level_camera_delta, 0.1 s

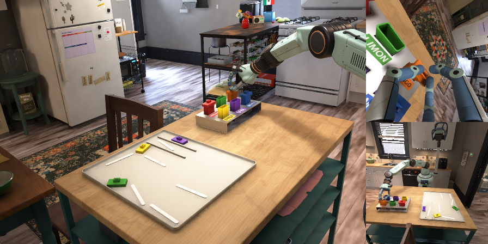R 200 453 1413, -59 64 48, 31 -37 87, 19, tips 0 -15 143, 12 7 144, -16 17 146. Base. Camera 574, -3 40 92, 100 6 0

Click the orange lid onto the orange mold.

R500495500500500500519t500489502i511506501m492500501 B500500500
